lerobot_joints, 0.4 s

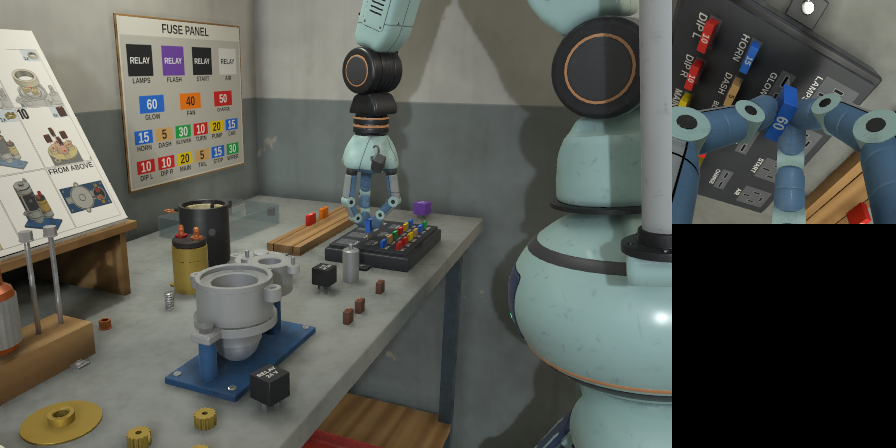R joints 15 23 130 6 19 -21, 337 -100 70, 1 0 -100, 100 0 1, 3, tips 0 -12 145, 8 6 144, -1 6 145. Torso joints 282. Base. Camera -36 836 329, 41 -88 -26, -91 -42 0
{"j1.pos": 15.4, "j2.pos": 22.6, "j3.pos": 130.4, "j4.pos": 5.7, "j5.pos": 19.2, "j6.pos": -20.6, "grip.pos": 2, "thumb_x.pos": 0.0, "thumb_y.pos": -11.7, "thumb_z.pos": 145.3, "index_x.pos": 7.9, "index_y.pos": 6.1, "index_z.pos": 143.6, "middle_x.pos": -1.5, "middle_y.pos": 6.4, "middle_z.pos": 144.7, "t1.pos": 281.8, "forward.pos": 0.0, "left.pos": 0.0, "turn_left.pos": 0.0}

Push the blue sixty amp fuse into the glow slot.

{"j1.pos": 15.8, "j2.pos": 23.5, "j3.pos": 130.4, "j4.pos": 5.9, "j5.pos": 18.4, "j6.pos": -17.2, "grip.pos": 31, "thumb_x.pos": 0.0, "thumb_y.pos": 21.5, "thumb_z.pos": 119.9, "index_x.pos": -27.6, "index_y.pos": -15.7, "index_z.pos": 106.1, "middle_x.pos": 31.5, "middle_y.pos": -18.6, "middle_z.pos": 102.2, "t1.pos": 281.8, "forward.pos": 0.0, "left.pos": 0.0, "turn_left.pos": 0.0}
